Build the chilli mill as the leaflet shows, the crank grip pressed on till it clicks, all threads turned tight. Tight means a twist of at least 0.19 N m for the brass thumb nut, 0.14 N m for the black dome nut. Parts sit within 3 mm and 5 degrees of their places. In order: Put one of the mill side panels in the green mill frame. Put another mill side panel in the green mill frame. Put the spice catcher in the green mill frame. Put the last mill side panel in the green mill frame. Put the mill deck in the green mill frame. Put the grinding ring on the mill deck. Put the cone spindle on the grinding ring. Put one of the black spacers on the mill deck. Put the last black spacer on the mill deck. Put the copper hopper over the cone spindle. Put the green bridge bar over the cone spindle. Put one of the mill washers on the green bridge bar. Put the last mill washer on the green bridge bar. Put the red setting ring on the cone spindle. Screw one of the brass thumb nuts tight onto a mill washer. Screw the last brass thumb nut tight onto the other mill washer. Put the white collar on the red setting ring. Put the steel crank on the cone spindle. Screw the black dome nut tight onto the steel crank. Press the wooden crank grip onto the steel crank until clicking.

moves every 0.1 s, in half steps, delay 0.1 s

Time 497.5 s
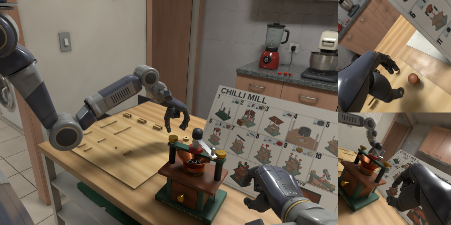C523 R544592357481576562501437578011t515528625i515566626m506544574r490540566l479539559e485568278 L507606456500600500413500451042t515482625i523425625m506425625r490460566l479461559e423587409

L499498498
hold
hold
L497498499
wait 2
L505518485
L511536472500498500500
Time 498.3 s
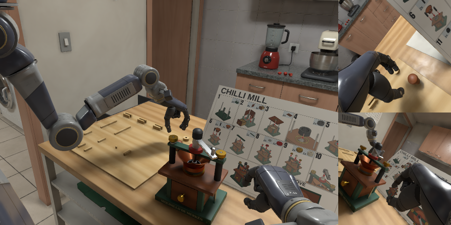C523 R544592357481576562501437578011t515528625i515566626m506544574r490540566l479539559e485568278 L507606456500600500413500450042t515482625i523425625m506425625r490460566l479461559e423587409

L511544472
L507540481t500495500i500504500m500503500
L503534489t500494500m500504500
L501522497i500505500m500504500
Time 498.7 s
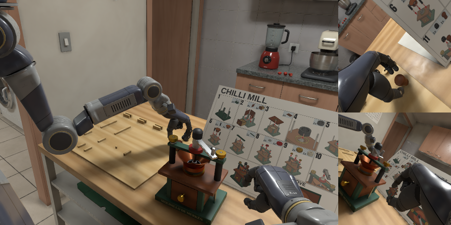C523 R544592357481576562501437578011t515528625i515566626m506544574r490540566l479539559e485568278 L510615451500600500413500450038t515479625i523427625m506427625r490460566l479461559e421589406

L497512499t500495500i500505500m500504500
L497502499t500496500m500504500
Lt500496500i500505500m500504500
Lt500495500i500505500m500504500
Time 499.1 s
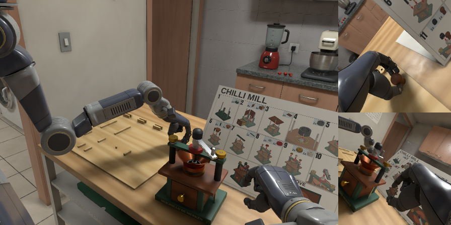C523 R544592357481576562501437578011t515528625i515566626m506544574r490540566l479539559e485568278 L510618450500600500413500450027t515474625i523432625m506432625r490460566l479461559e420589405

Lt500500499i501500500m500504500
Lt500496499i500501500m500501500
Lt501489497i499504499m500503499r500500498l500499499
Lt501483496i499508498m500505498r500500497l501500497
